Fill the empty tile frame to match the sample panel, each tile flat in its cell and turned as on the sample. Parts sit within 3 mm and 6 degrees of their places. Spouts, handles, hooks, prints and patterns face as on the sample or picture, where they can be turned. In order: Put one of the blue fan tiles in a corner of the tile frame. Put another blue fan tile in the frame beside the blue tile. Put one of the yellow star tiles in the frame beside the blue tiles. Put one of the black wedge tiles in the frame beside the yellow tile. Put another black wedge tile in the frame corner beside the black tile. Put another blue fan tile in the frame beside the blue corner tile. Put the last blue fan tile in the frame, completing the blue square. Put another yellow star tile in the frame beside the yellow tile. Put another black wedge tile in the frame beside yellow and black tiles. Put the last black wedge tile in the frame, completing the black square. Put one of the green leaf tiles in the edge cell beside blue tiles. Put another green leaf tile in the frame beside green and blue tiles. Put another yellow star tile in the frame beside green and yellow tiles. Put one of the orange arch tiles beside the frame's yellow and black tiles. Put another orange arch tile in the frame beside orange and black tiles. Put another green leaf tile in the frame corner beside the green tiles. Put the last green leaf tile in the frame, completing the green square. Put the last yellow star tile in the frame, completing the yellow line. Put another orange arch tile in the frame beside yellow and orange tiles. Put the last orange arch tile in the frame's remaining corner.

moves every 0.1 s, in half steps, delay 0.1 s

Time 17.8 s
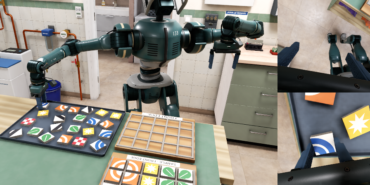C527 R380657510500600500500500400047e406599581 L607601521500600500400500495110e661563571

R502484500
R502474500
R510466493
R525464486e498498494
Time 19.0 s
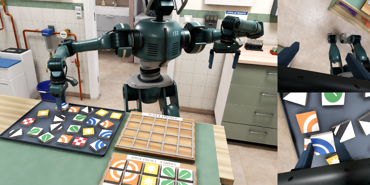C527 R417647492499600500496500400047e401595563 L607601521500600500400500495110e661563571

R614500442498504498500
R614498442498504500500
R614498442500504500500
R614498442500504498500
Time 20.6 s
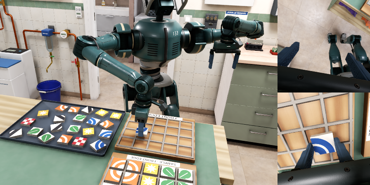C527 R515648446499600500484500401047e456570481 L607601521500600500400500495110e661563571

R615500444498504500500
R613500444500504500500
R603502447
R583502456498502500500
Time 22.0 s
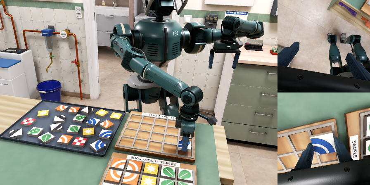C527 R551648429500600500480500402047e497580480 L607601521500600500400500495110e661563571

hold
hold
R504508500
R506514500
R506520500
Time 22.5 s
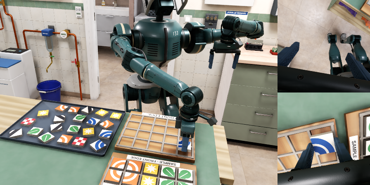C527 R551650429500600500480500402047e498581480 L607601521500600500400500495110e661563571

R504520500
R502518500
R500514500
R500510500
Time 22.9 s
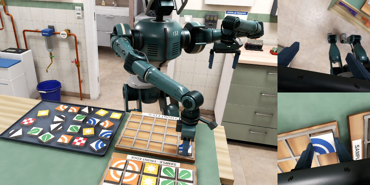C527 R552653429500600500480500402047e500583481 L607601521500600500400500495110e661563571

R500506500
R500502500
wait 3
R500500500
hold
hold
R500502502500500502510
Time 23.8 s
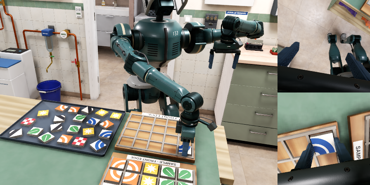C527 R552654429500600500480500402047e500584481 L607601521500600500400500495110e661563571

R500502502500500502503
R502500500
R500494498
R500488500
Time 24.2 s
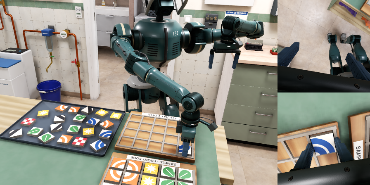C527 R552654429499600500480500402050e501584481 L607601521500600500400500495110e661563571

R498478500
R490472503500504498500
R474470502500506498500
R448476503500510500500
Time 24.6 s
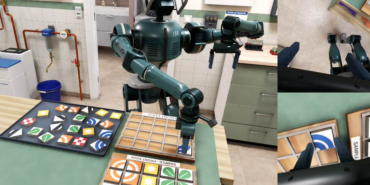C527 R549649429500600500478500402050e495580480 L607601521500600500400500495110e661563571

R420484505500516500500
R398492507500520500500
R386498508500522500500e390474497
R382500508500522500500e390476507
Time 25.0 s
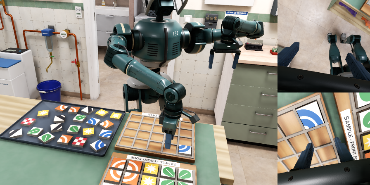C527 R530647430500600499465499406050e473574478 L607601521500600500400500495110e661563571

R382500510502522500500
R382500510502522500500
R380500508500524500500
R380500508500524500500
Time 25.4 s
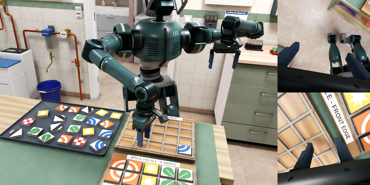C527 R504646432500600499450500414050e451571482 L607601521500600500400500495110e661563571

R384500510502522502500
R382500510502522502500
R384500510500522500500e427498543
R392502509500522500500e437498542
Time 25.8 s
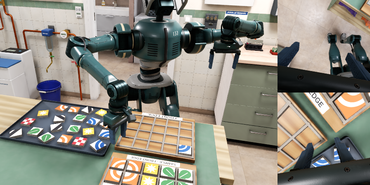C527 R479647434500600500436500423050e434571491 L607601521500600500400500495110e661563571

R410500508500518500500e452498535
R434500506500512502500e468504524
R462500503500508502500e483504513
R484500501
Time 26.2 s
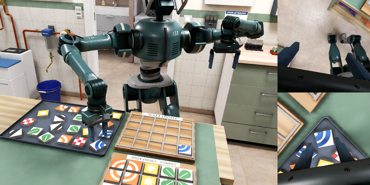C527 R465646435500600500429500430050e426571496 L607601521500600500400500495110e661563571

hold
hold
hold
R502510502500500500508
R504522504
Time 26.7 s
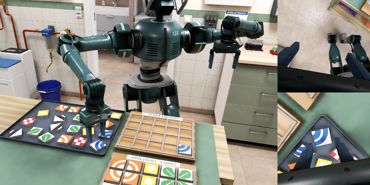C527 R464646435500600500428500430050e426572497 L607601521500600500400500495110e661563571

R504532504500498500500
R502536504
R500536502
R500530502
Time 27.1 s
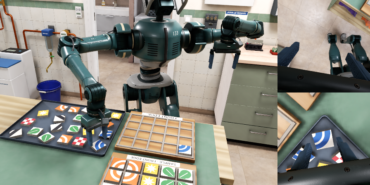C527 R465653436500600500429500430058e426574496 L607601521500600500400500495110e661563571

R500522500
R500514500
R500508500
hold
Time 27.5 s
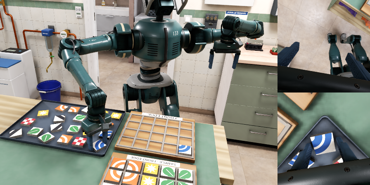C527 R465658436500600500429500430058e427576495 L607601521500600500400500495110e661563571

hold
hold
R500498500500500500480
hold
R500500500
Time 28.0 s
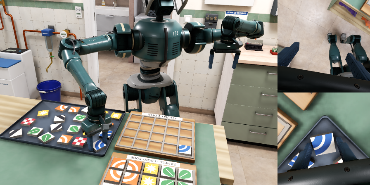C527 R465658436500600500429500430049e427575495 L607601521500600500400500495110e661563571

hold
R500498500
R500494500
R502482500
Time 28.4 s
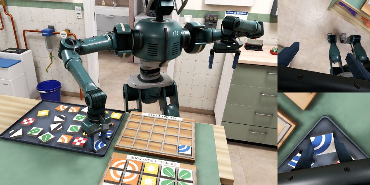C527 R465657436500600500429500430047e427575495 L607601521500600500400500495110e661563571

R502470500
R510462499500498500500
R526460498500494500500
R552466497500488500500
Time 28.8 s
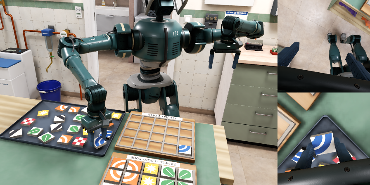C527 R467651436500600499429500429047e427573495 L607601521500600500400500495110e661563571

R578478495500482500500e542484469
R600488493500476500500e557488460
R608496491500474500500e569490457
R614500492500474500500
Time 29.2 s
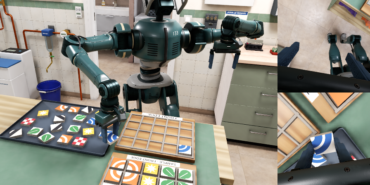C527 R484647435500600500440500420047e438570488 L607601521500600500400500495110e661563571

R614500492500474500500
R614500494500474498500
R614500492500474500500
R614500492500472500500
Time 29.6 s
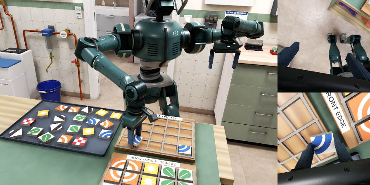C527 R508647434500600500457500410047e456571480 L607601521500600500400500495110e661563571

R614502492500472500500
R602502493500476498500
R588502496500480498500
R562502496498486500500
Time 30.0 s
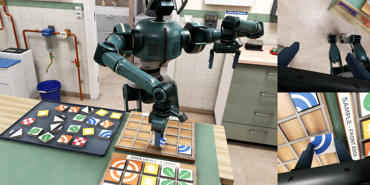C527 R531647432500600500475500403047e475575477 L607601521500600500400500495110e661563571

R536502498498492500500
R514500497
hold
hold
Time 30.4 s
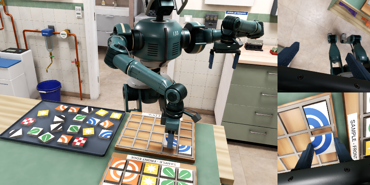C527 R537648432500600500480500402047e480576477 L607601521500600500400500495110e661563571

hold
R500510502
R500520502
R500528502
R500526500
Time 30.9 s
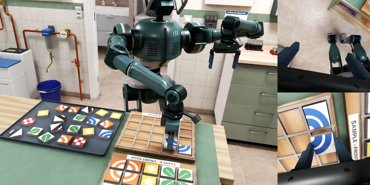C527 R538650432500600500480500402047e480577477 L607601521500600500400500495110e661563571

R500520500
R500512500
hold
hold
